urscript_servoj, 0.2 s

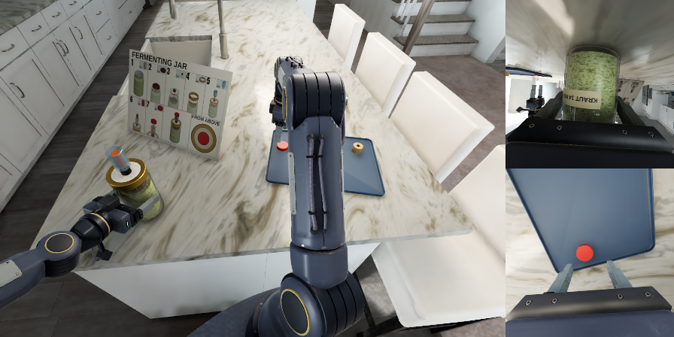R joints 8 39 -33 61 4 74 -70, 520 -488 83, 0 0 -100, -58 81 0, 64. L joints 37 54 56 116 -3 -12 -68, 534 1 81, 58 -74 -34, 79 61 0, 94. Torso joints 521. Base. Head -34 48. Camera 39 -45 618, 55 -37 -75, -56 -83 0
servoj([0.1432, 0.6728, -0.5841, 1.0650, 0.0692, 1.2858, -1.2184]) # right
rq_move(106) # right
servoj([0.6431, 0.9473, 0.9768, 2.0255, -0.0557, -0.2084, -1.1874]) # left
rq_move(38) # left
set_torso([0.521])
set_base([0.000, 0.000, 0.0000])
set_head([-0.5916, 0.8394])

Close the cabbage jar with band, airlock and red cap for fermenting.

servoj([0.1944, 0.7140, -0.5670, 1.0694, 0.0787, 1.2287, -1.2627]) # right
servoj([0.6428, 0.9497, 0.9778, 2.0255, -0.0567, -0.2098, -1.1876]) # left
rq_move(58) # left
set_base([0.000, 0.000, 0.0004])
set_head([-0.5895, 0.8395])
